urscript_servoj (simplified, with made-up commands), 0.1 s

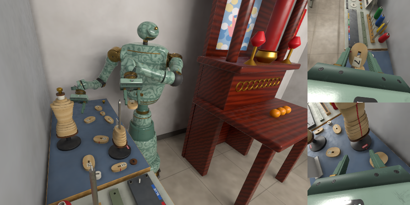R joints -8 29 13 118 62 -69 7, 452 -356 948, 74 20 -65, 26 -97 0, 62. L joints 82 10 -69 82 76 -130 128, 617 80 1158, 64 29 -71, 42 -91 1, 51. Torso joints 405. Base. Camera 1288 274 1485, -90 -12 -42, -17 98 8
right: servoj([-0.1437, 0.5148, 0.2188, 2.0623, 1.0765, -1.2124, 0.1206])
right: rq_move(111)
left: servoj([1.4359, 0.1659, -1.2029, 1.4319, 1.3300, -2.2726, 2.2272])
left: rq_move(137)
set_torso([0.405])
set_base([0.000, 0.000, 0.0000])

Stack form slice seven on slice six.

right: servoj([-0.1436, 0.5150, 0.2188, 2.0618, 1.0775, -1.2122, 0.1202])
left: servoj([1.5082, 0.0199, -1.1901, 1.2954, 1.4478, -2.4510, 2.3979])
left: rq_move(150)
set_base([0.000, 0.000, 0.0003])
